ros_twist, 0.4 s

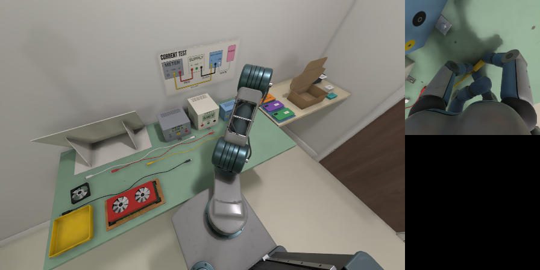R 453 -370 22, 0 8 -100, -100 5 0, 3, tips 0 -11 158, 45 0 157, 0 11 157, 24 0 99. Base. Head -28 51. Camera 7 128 737, 55 -29 -78, -46 -89 0

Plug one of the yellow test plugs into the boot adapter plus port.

twist: {linear: {x: 0.000, y: 0.000, z: 0.000}, angular: {x: 0.00, y: 0.00, z: 0.00}}
gripper: {position: 0.000}
thumb: {thumb_x: 0.000, thumb_y: 0.018, thumb_z: -0.008}
index: {index_x: 0.000, index_y: 0.000, index_z: 0.000}
middle: {middle_x: 0.000, middle_y: -0.019, middle_z: -0.012}
ring: {ring_x: 0.000, ring_y: 0.000, ring_z: 0.000}
cmd_vel: {linear: {x: 0.000, y: 0.000}, angular: {z: 0.000}}
head: {pan: 0.00, tilt: 0.00}
